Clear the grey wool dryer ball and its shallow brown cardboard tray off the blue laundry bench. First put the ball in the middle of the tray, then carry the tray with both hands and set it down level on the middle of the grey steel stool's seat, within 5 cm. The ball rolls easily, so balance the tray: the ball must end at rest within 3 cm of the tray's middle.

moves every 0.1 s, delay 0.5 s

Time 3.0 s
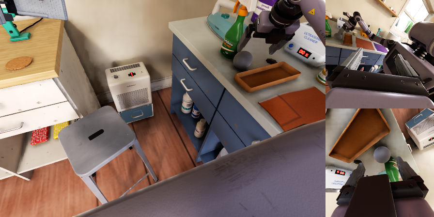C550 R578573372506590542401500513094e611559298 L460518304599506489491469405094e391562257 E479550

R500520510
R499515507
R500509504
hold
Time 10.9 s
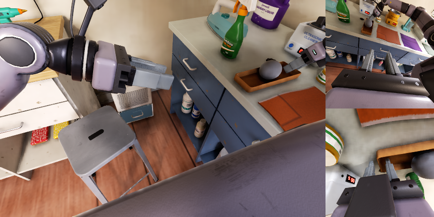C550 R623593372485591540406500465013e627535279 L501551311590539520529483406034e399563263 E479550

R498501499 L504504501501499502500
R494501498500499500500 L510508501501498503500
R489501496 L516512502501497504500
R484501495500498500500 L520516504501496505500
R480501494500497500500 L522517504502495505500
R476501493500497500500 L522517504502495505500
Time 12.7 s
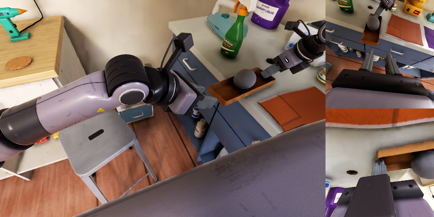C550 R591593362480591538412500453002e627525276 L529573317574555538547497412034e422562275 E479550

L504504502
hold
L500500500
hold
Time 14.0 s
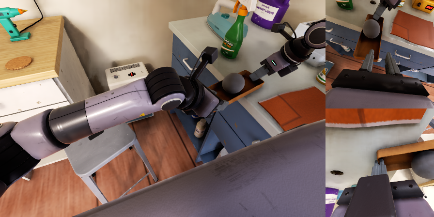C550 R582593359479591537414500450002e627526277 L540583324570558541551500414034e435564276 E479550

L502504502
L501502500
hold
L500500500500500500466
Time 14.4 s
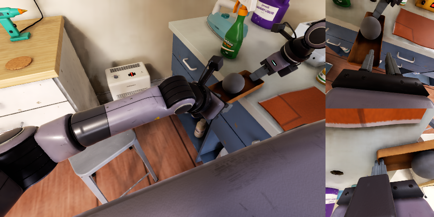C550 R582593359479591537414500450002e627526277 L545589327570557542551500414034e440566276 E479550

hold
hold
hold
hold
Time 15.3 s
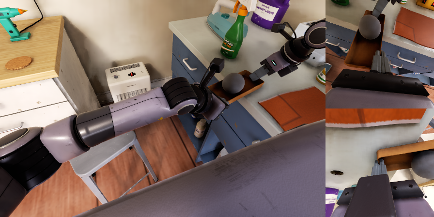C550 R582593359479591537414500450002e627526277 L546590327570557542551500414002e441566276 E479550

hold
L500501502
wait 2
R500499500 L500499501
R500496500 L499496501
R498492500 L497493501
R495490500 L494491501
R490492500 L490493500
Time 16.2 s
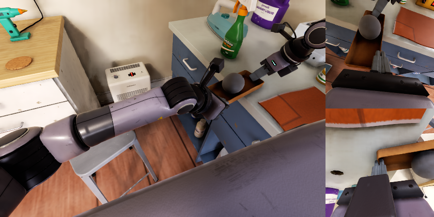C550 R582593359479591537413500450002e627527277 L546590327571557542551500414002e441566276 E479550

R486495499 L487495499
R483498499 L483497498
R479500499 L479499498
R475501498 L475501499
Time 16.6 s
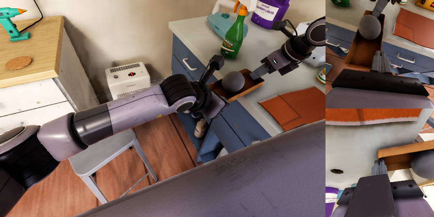C550 R581590359479591537414500450003e627526277 L544587327570557542551500414002e440565276 E479550

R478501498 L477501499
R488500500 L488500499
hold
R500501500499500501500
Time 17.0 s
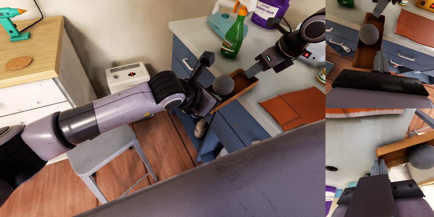C550 R573589359479591537414500449006e626535279 L537586327570557542551500414000e433565276 E479550

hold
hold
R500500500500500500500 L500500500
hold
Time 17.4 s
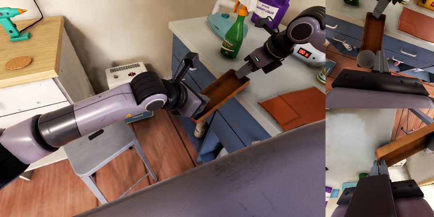C550 R567589358479591537414501449003e624547283 L531585327570557542551500414000e427566274 E479550

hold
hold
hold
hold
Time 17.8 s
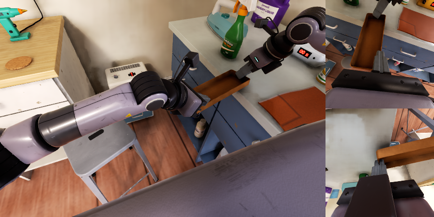C550 R567589358480591537414501449002e624547283 L531585327570557542551500414000e427566274 E479550

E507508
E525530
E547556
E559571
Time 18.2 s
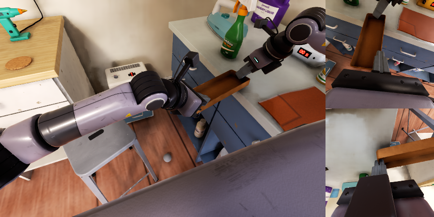C550 R567589358480591537414502449002e624547283 L531585327570557542551500414000e427566274 E479550

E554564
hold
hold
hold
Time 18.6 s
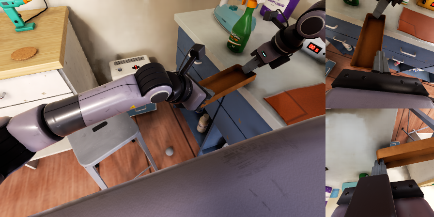C556 R578587353483591539410502457002e628545273 L539583325574557536544500410000e431564281 E484556

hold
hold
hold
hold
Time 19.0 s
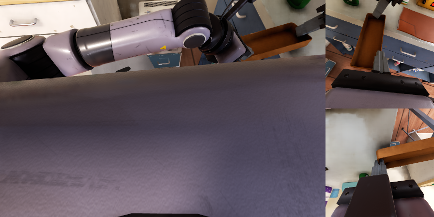C568 R598584340490591541404502473002e634542252 L555580319579557522527500404000e441560296 E495568

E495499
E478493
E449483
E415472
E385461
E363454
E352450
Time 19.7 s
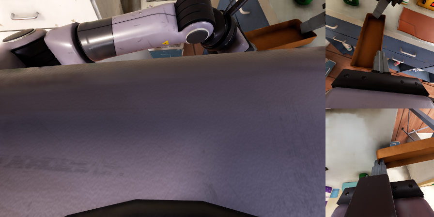C568 R596584342489591541404502471002e633542255 L553580320578557524529500404000e440560294 E494568

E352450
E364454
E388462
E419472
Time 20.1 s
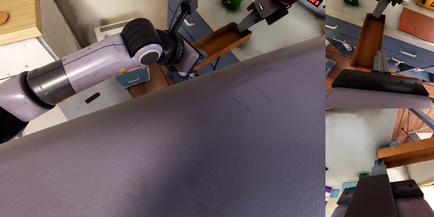C560 R542586371473591533425502434002e612544307 L513582333561557554566500425000e420562262 E469560

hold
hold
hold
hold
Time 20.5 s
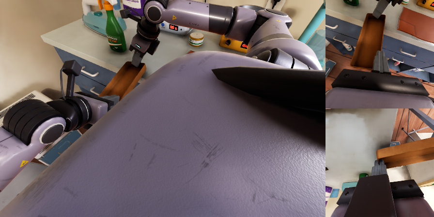C548 R456590369459591512475502403002e550548356 L453586321520557580597500476000e417566210 E434548

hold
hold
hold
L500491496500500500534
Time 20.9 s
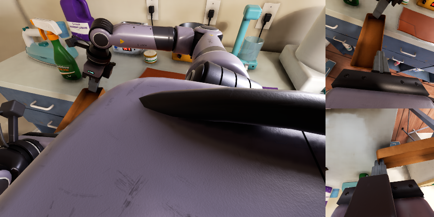C545 R435591360458591505491502400002e530549362 L439587312507557582600500491000e421567197 E425545

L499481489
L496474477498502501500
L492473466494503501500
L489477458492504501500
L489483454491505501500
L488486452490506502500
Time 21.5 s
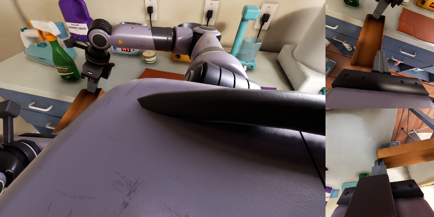C545 R435591360458591505491501400002e529549362 L439583310507557582600500492000e419566196 E425545

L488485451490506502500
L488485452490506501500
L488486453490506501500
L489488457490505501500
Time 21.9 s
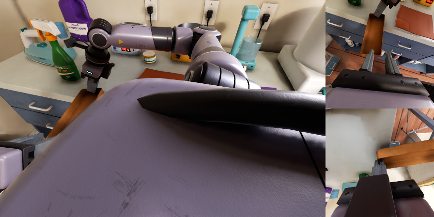C545 R435591360458591504491501400002e529549362 L434573290510567574599501485034e413558184 E425545

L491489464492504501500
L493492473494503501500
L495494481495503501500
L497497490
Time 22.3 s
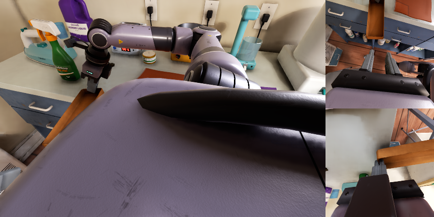C545 R435591360458591504491501400002e529549362 L429567272514576564598501478034e410551170 E425545

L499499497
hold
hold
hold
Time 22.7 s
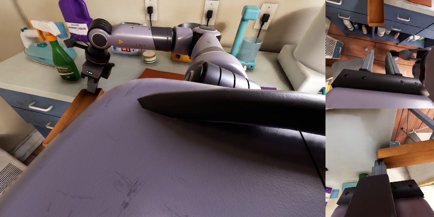C545 R435591360458591505491501400002e529549362 L426563260515581556596500473034e409546163 E425545

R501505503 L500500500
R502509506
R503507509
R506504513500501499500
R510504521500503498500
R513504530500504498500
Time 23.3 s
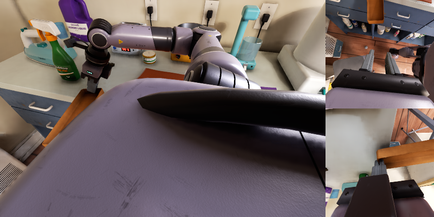C545 R435591360458591504491501400002e530549362 L426563259516582555596500473034e409546162 E425545

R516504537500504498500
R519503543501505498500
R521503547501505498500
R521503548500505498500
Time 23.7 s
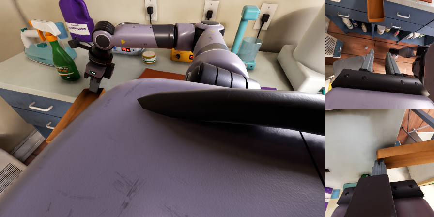C545 R436593365457590504490500400002e532540362 L426563259516582555596500473034e409546162 E425545

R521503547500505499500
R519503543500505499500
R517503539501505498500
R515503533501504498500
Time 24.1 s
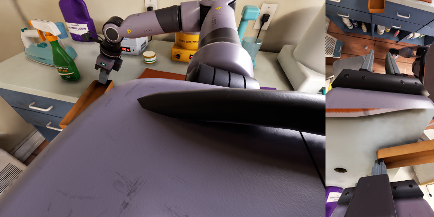C545 R442593381457590507484500401002e535527361 L426563259516582555596500473034e409546162 E425545

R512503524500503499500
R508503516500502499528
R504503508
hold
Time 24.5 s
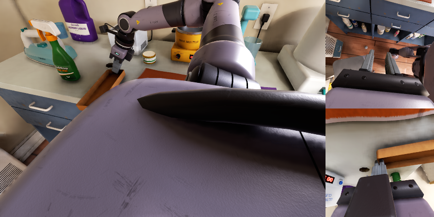C545 R450593400458590510477500403002e535529361 L426563259516582555596500473034e409546162 E425545

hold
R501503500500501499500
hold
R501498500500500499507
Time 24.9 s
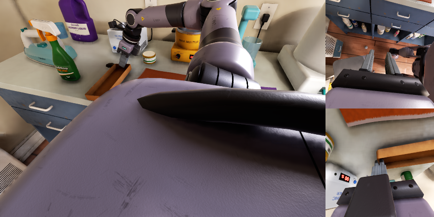C545 R454593409458590511474500403002e535531361 L426563259515582555596500473034e409546162 E425545

R502488500
R503476498500500500512
R503460495
R503451491500500501504
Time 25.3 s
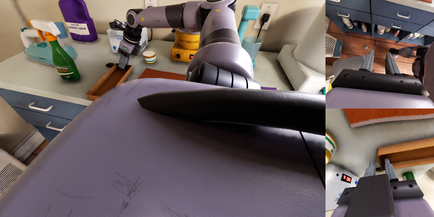C545 R454594409459591512473500404030e535531361 L426563259516582555596500473034e409546162 E425545

R498448485500500502500
R494450479500500502500
R491452475500500502500
R489452473500500503505
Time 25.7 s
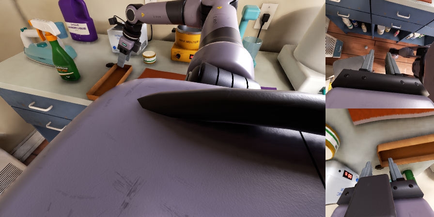C545 R455586408460591512473501404049e536526360 L426563259516582555596500473034e409546162 E425545

R488454473500499503500
R489455473500499503500
R490459476
R491465479500500502500
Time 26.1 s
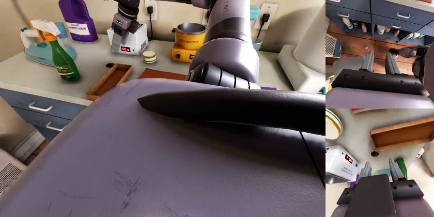C545 R454564401457590512473500404053e539515356 L426563259516582555596500473034e409546162 E425545

R493474485500500502500
R496482489500500502503
R498491494
R499497498
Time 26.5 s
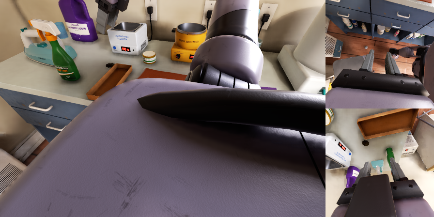C545 R449544390454588513473500404058e539506352 L426563259516582555596500473034e409546162 E425545

hold
R500500501
hold
hold
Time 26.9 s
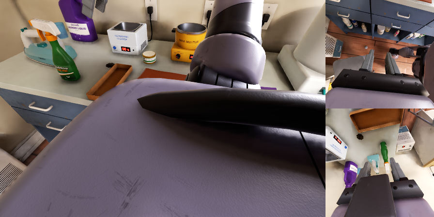C545 R446534384452587513473500404058e538502350 L426563259515582555596500473034e409546162 E425545

hold
E508499
E531498
E564495
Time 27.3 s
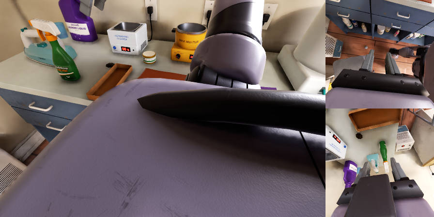C545 R446533384452586513473499404061e538502350 L426563259516582555596500473034e409546162 E425545

E595493
E613492
E614492
E597493
E564495
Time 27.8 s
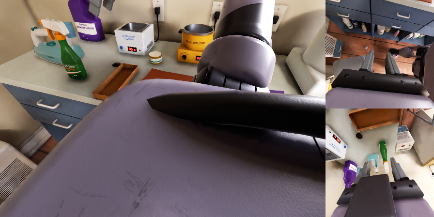C545 R463534389453587518463499407061e551503345 L430563267521582553593500463034e403546172 E431545

hold
hold
hold
hold
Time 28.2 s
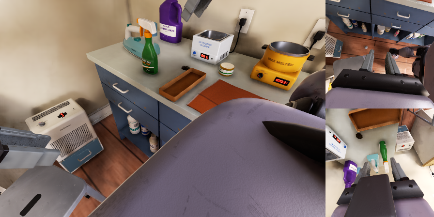C543 R540534387467587538425499434061e598503308 L454564294543582538566500425034e387547222 E458543

hold
hold
hold
R499500500
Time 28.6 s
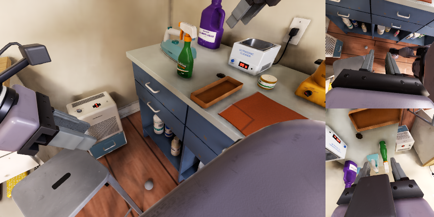C542 R558534381471586541418499443061e606504296 L462564298547582532557500417034e387547235 E465542

R498499501501500502500
R495497503502500506500
R493495504503500510500e504505499
R491492506504500513500e505505497
R489488507505500516500e507509498
R487485509506501519500e508513499
R486481510506502523500e509515499
R486475511507502526500e509518500
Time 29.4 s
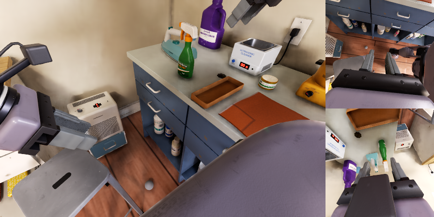C542 R556534382466584543418496443061e608505296 L462564298547582532556500417034e387547235 E465542

R488469513508503529500e509520501
R490465515508504532500e508522503
R493461515508505534500e507523504
R498457516507506536500e506525504
